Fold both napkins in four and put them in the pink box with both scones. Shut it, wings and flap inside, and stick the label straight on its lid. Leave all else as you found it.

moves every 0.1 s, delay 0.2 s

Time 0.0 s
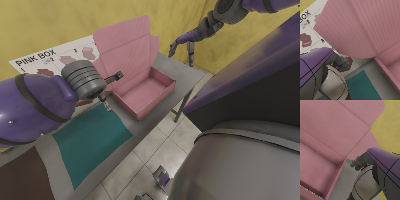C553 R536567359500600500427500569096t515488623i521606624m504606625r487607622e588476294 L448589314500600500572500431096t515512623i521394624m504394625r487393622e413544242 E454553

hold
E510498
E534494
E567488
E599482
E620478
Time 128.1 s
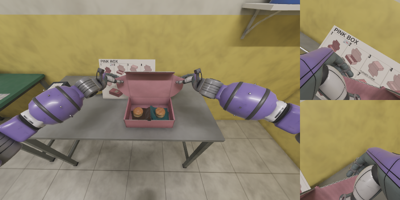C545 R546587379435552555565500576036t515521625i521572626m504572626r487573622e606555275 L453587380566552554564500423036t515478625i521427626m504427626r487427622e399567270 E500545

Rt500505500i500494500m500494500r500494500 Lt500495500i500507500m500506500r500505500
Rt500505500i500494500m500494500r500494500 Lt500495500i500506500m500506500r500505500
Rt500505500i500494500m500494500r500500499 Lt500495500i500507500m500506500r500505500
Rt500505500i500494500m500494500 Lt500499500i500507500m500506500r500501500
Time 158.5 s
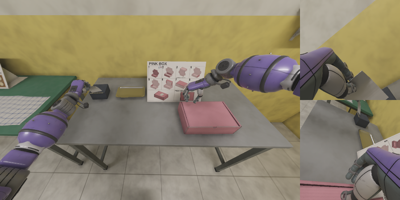C545 R559603353504600491409507540026t515527625i521568625m504568625r487568622e603532284 L400599381494564576505577436000t515459624i521447625m504449625r487449620e402584254 E500545

L550495487
L554499485500501500500
L555500485e515516498
L553500486e517515501
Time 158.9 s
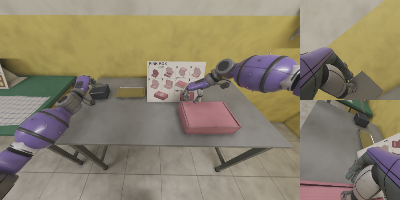C545 R559603353504599491409507540026t515527625i521568625m504568625r487568622e603532284 L416593377494564576504577436000t515459624i521447625m504449625r487449620e400583252 E500545

L554500486500501500500e521516502
L554499486e524517503
L553499486e526517504
L553500486e529517504
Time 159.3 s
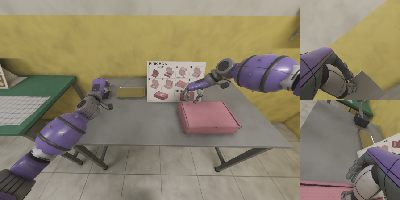C545 R559603353504600491409507540026t515527625i521568625m504568625r487568622e603532284 L440593370495564576504577436000t515459624i521447625m504449625r487449620e407590252 E500545

L555499485500501500500e532516504
L554499485e534515504
L554500485e537514504
L554500486500501500500e538512504
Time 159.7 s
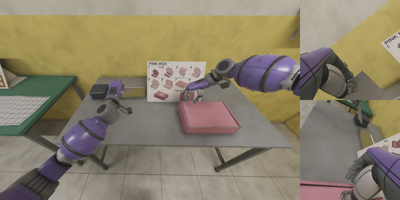C545 R559603353504600491409507540026t515527625i521568625m504568625r487568622e603532284 L462592364496564576504577436000t515459624i521447625m504449625r487449620e419597253 E500545

L555499486e540510503
L553499486e538507504
L554499485e533502510
L554500485e532500510
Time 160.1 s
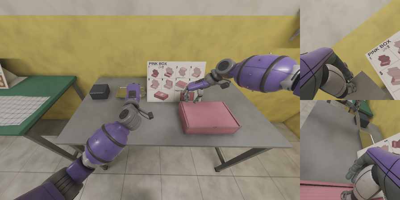C545 R559603353504599491409507540026t515527625i521568625m504568625r487568622e603532284 L485592358496564576503577436000t515459624i521447625m504449625r487449620e435602255 E500545

L553500486500501500500e537500506
L554499485e542500502
L554499485e538495506
L555499485e532488517
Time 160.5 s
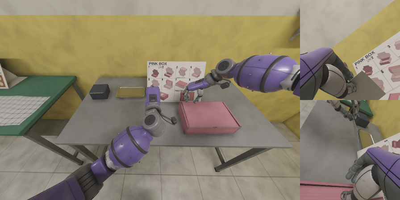C545 R559603353504599491409507540026t515527625i521568625m504568625r487568622e603532284 L508592352497564577503577436000t515459624i521447625m504449625r487449620e451603258 E500545

L550499487500501500500e526484523
L531501492e516489516
L511500497e505495506
Lt500491497
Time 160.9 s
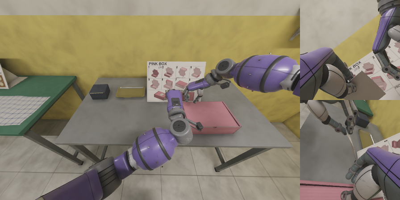C545 R559603353504599491409507540026t515527625i521568625m504568625r487568622e603532284 L531591346497564577502577436000t515459624i521447625m504449625r487449620e465599264 E500545

hold
hold
B500497500
B500493500
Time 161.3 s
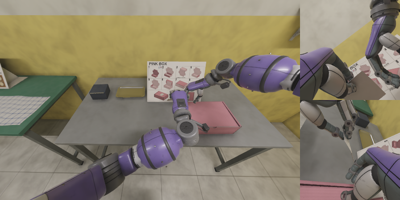C545 R559603353504600491409507540026t515527625i521568625m504568625r487568622e603532284 L534591345497564577502577436000t515459624i521447625m504449625r487449620e467597266 E500545

B500488500
B500483500
B500479500
B500475500
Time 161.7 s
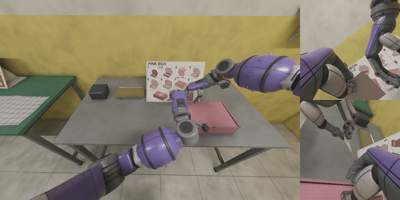C545 R559603353504599491409507540026t515527625i521568625m504568625r487568622e603532284 L534591345498564577502577436000t515459624i521447625m504449625r487449620e467598266 E500545

B500471500
B499468500
B499465500
B500464500
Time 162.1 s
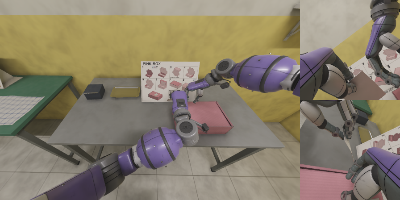C545 R559603353504599491409507540026t515527625i521568625m504568625r487568622e603532284 L534591345498564577502577436000t515459624i521447625m504449625r487449620e467598266 E500545

B500463500
B500463500
B500462500
B500463500
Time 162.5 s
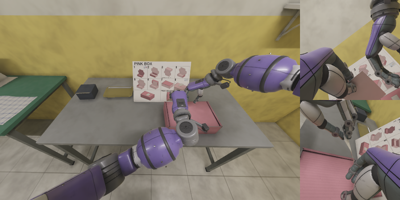C545 R559603353504600491409507540026t515527625i521568625m504568625r487568622e603532284 L534591345497564577502577436000t515459624i521447625m504449625r487449620e466598266 E500545

B499465500
B499467500
B500469500
B500472500
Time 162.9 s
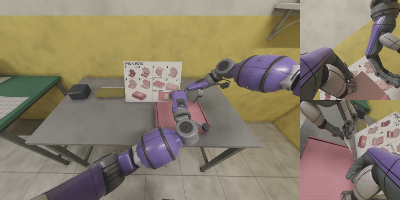C545 R559603353504600491409507540026t515527625i521568625m504568625r487568622e602532284 L534591345497564577502577436000t515459624i521447625m504449625r487449620e466598266 E500545

B500476500
B500481500
B500486500
L498500500 B500491500
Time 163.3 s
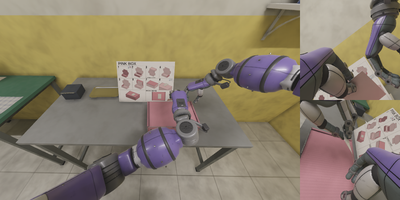C545 R559603353504600491409507540026t515527625i521568625m504568625r487568622e602532284 L534591345497564577502577436000t515459624i521447625m504449625r487449620e466598266 E500545

B500495500
hold
hold
R497500500500499500500 L497516503500499500500e494498506
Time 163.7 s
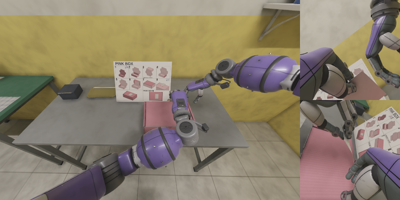C545 R559603353504600491409507540026t515527625i521568625m504568625r487568622e602532284 L534591345497564577502577436000t515459624i521447625m504449625r487449620e466598266 E500545

R495500500 L495531505e489495511
R491501500500499500500 L496532503500499500500e489495511
R486501500 L498525497e493495508
R482503499 L499520491e495498505
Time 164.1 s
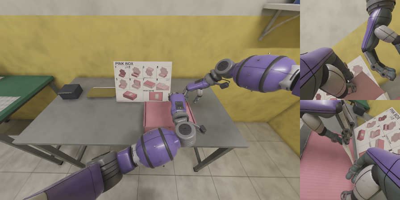C545 R558603353504599491408507539026t515527625i521568625m504568625r487568622e602532284 L533598346497564577503577436000t515459624i521447625m504449625r487449620e464597268 E500545

R478504499 L500517488e497501499
R473508499 L500518487e499505494
R470510500 L500518488i499509497m500505498e500506492
R468515499 L500519489e501506491
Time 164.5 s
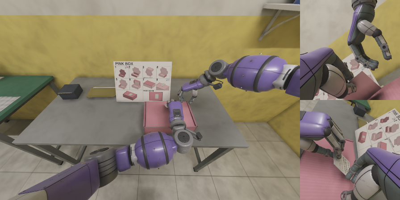C545 R550605352504600491408507539026t515527625i521568625m504568625r487568622e600532286 L532607343496564577503577436000t515459624i521447625m504449625r487449620e462596270 E500545

R470517499 L501518490e501504492
R477522499 L501516492
R486525500 L500514494
R493523500 L500509496
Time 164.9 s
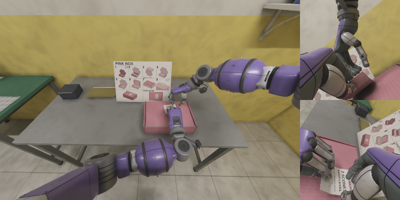C545 R538610352504600491408507539026t515527625i521568625m504568625r487568622e594533291 L533615339496564577503577436000t515459624i520448625m504449625r487449620e462598266 E500545

R498519501 L500506497
R500515500
R500512500
R501510499m500501501 L500500500
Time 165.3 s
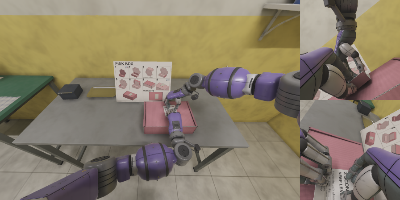C545 R534620352504599491408507539026t515527625i521568625m504568625r487568622e590539293 L533619337496564577503577436000t515459624i520448625m504449625r487449620e462599265 E500545

Lt500488496m500505498
Rm500504503
hold
Rm499505503r500501500 Lt500491497i500505497m501504498
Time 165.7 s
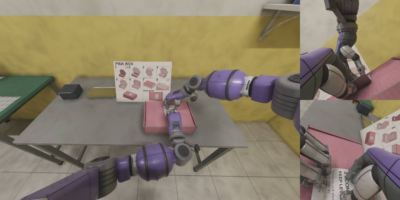C545 R533621353503600492408506539024t515527625i521566625m504564624r487567622e590540294 L533620337496564577503577436000t515460624i520449625m504449625r487449621e462599265 E500545

Rm499506503 L500498502499500500500t500497499i500502499m500501499
Rm499507504 L500497503497500500500t500501500i500499500m500499500r500499500
Ri501503502 L500496503497500500500t500501500i500499500m500498500r500498500
Rm499508504 L500496503497499500500t500502500i500498500m500498500r500497500
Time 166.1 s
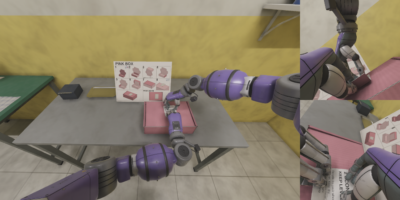C545 R533621353503600492408505539024t515527625i521566625m504564624r487568622e590540294 L533620337496565576503576435000t515460624i521448625m504449625r487449621e462599265 E500545

Rm499509504 L500496503497499500500t500502500i500497500m500497500r500497500
Ri501504501m499509504 L500496503496500500500t500505499i500494500m500493500r500494500
Rm499510504 L499498503490500499500t500511499i500489501m500488500r500490501
L500498502485500499500t499511499r500490501e498495510
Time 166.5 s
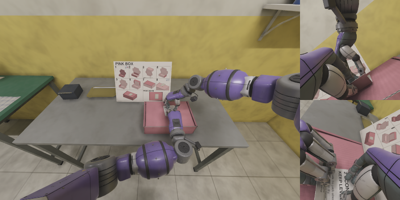C545 R533621353502600492408505539024t515527625i521566626m504565624r487568622e590540294 L533618338496568573503573432002t516464625i520446625m503447625r487446620e462599266 E500545

Ri500505501m500510504 L501499501482500499500t498509499r500493501e498491516
Rm500511504 L501499500482501499500t498506499i500497500e499489516
Ri500505500 L501498494486501499500t498505499e498492512
Ri500505500m500512504 L501497489493500500500t498504500e498495507
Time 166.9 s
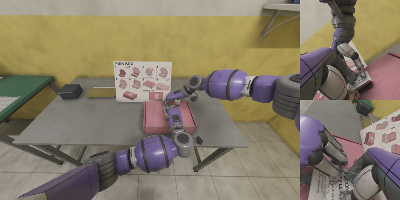C545 R533621353502600492408505539024t515527625i521566626m504565624r487568622e590540293 L532618338497581559504559420022t516473624i521436626m503435625r487436621e462597269 E500545

L501497486497500500500t498504500
R503508500i500506501m499513505 L501496487497500500500t499502501
Rm499513505 L500500490497500500500t500496501m501500500
L500500492497500500500t501495501
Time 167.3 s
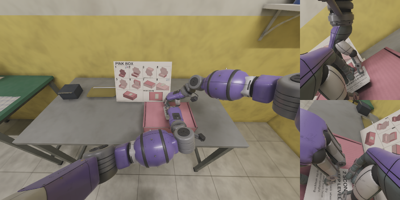C545 R533621353503600492408506539025t515527625i521567625m505566624r487568622e590540294 L533618335498587549504549413027t515477623i521434625m503435625r487435622e461595272 E500545

Ri500504501 L500500495
Rm498513505
Ri500503501 L500501501t500499500
Rm498514505
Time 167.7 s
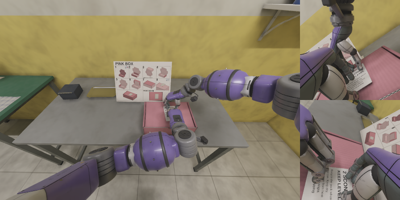C545 R533621353503600492408506539026t515527625i521568625m504566624r487568622e590540294 L533617331498589545505545411023t515473624i521434625m504435625r487435622e461595271 E500545

hold
Rm499514506
Ri500502501
L500500503
hold
Ri500499500
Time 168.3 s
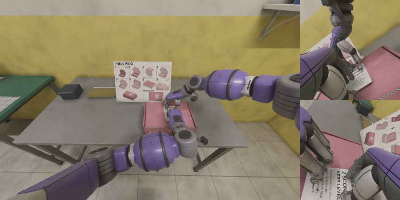C545 R533621353503600493408505539027t515527625i521570626m504567625r487568622e590540294 L533618331498589545505545411022t515472625i521434625m504435625r487435622e461596271 E500545

L501501501
Ri500498500
R503508498m500514505 L494496496
R503506497i500498499 L481487488500501500500
R502505494m500513504 L470481485501502500500e469502500
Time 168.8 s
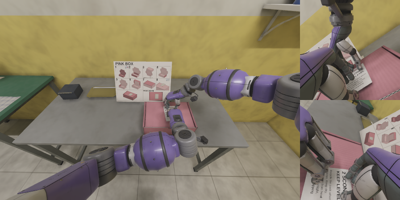C545 R533621353503600493408505539027t515527625i521569626m504567625r487568622e590540294 L533618331498589545505545411022t515472625i521434625m504435625r487435622e461595271 E500545

R501505490 L465478489501502500500e464499502
R500505485 L462479495500502500500t500505500i500495500m500494500r500494500e463496502
R500505483m501508502 L459481499499502501500t500511500i500489500m500489500r500488500e461494500
R500506482498500499500m501505502 L458485501t500513500i500487500m500487500r500488500e460493498
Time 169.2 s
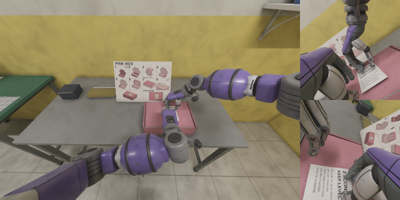C545 R534620351503600493408506539028t515527625i521567625m503572627r487568622e592539292 L522610325499589546503546411022t515472625i521434625m504435625r487435622e450596270 E500545

R500506482m501502502 L456488502498500500500r500491500e460492497
R501506481m501500501 L456490502497500500500e459490495
R501506481m501497500 L456490503497500500500e459488493
R501506481497500499500m501495500 L466492502e468489494
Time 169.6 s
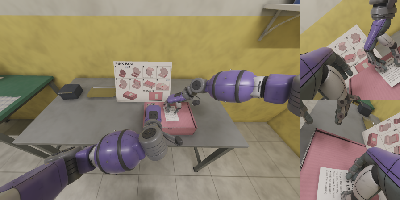C545 R533620346503600493408505540030t515527625i521567625m503577628r487568622e595536290 L504603325500589545501545411047t515484625i521422625m504422625r487422622e432593270 E500545

R501506482m501494499 L484497501e485494497
R502505482 Le497498499
R502504483m501497500 L501500501
R501503487m501498500
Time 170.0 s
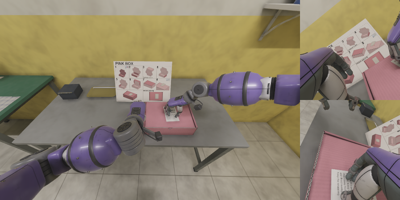C545 R533620339503600492409506540028t515526625i521567625m504571627r487568622e598534288 L491600325500591543501543409050t515486625i521421625m504421625r487420622e420589267 E500545

R501501492m500498500
R502494496m500499500
R503483497m500499499
R510475496500501500500t500495500i500505500m500505499r500504500
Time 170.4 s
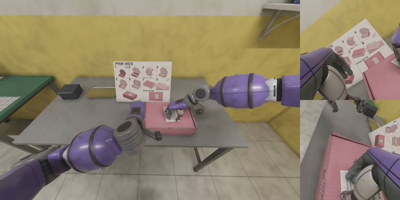C545 R534621334504600491408507540026t515526625i521567625m505567626r487568622e600533287 L491600325500590543501543410050t515486625i521421625m504421625r487420622e419589267 E500545

R522473492t500490500i500511500m499511499r500510500
R534474488t500489500i500511500m499512500r500511500
R541475485
R545475484m500503500
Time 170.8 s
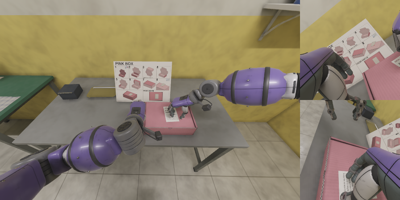C545 R539612332504600491409507541035t515522625i521572625m504572625r487572622e605527281 L491600326500590543501543410050t515486625i521421625m504421625r487420622e420589267 E500545

R546475484
R534482488
R517492494
hold
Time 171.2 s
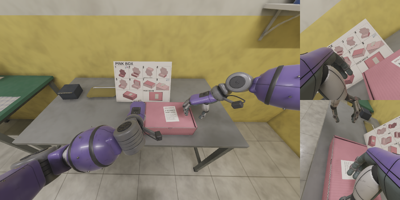C545 R557601325503600491409507541049t515515625i521579625m504579625r487580622e617526265 L491600326500590543501543410050t515486625i521421625m504421625r487420622e419589267 E500545

hold
hold
hold
hold
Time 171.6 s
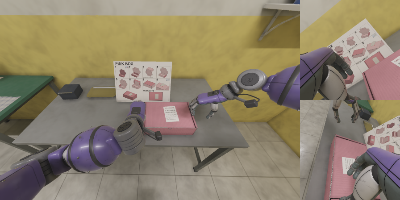C545 R561598324504600491409507540049t515515625i521579625m504579625r487580622e619526261 L491600325500590543501543410050t515486625i521421625m504421625r487420622e420589267 E500545

L500500498
hold
R500500500
hold
hold
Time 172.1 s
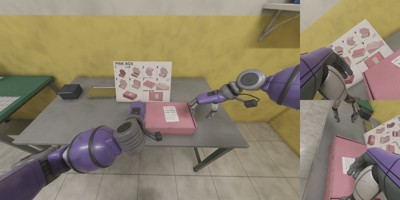C545 R561598324504600491409507540049t515515625i521579625m504579625r487580622e619526262 L491600325500590543501543410050t515486625i521421625m504421625r487420622e420589267 E500545

hold
hold
hold
hold
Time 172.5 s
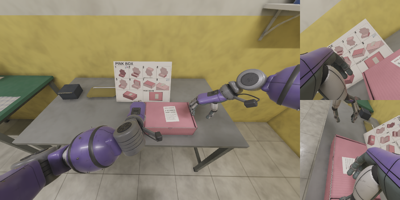C545 R561598324504600491409507540049t515515625i521579625m504579625r487580622e619526262 L491600325500590543501543410050t515486625i521421625m504421625r487420622e419589267 E500545

hold
hold
hold
hold
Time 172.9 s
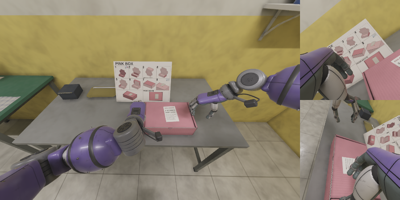C545 R561598324504600491409507540049t515515625i521579625m504579625r487580622e619526262 L491600325500590543501543410050t515486625i521421625m504421625r487420622e419589267 E500545

done
